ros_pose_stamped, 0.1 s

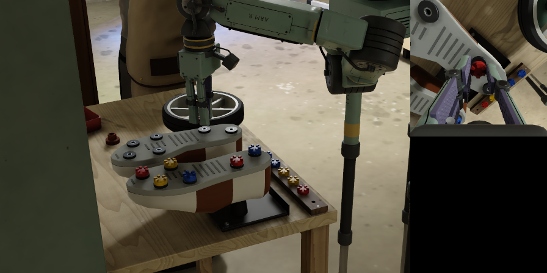R 664 71 168, 0 0 -100, -82 -57 0, 23. Base. Camera 1219 1278 756, -38 -82 -44, -90 44 -5
pose: {position: {x: 0.6644, y: 0.0713, z: 0.1680}, orientation: {x: -0.885, y: 0.465, z: -0.001, w: 0.001}}
gripper: {position: 0.0231}
base: {forward: 0.0000, left: 0.0000, turn_left: 0.000}

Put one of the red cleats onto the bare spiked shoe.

pose: {position: {x: 0.6634, y: 0.0717, z: 0.1600}, orientation: {x: -0.887, y: 0.461, z: -0.002, w: 0.001}}
gripper: {position: 0.0174}
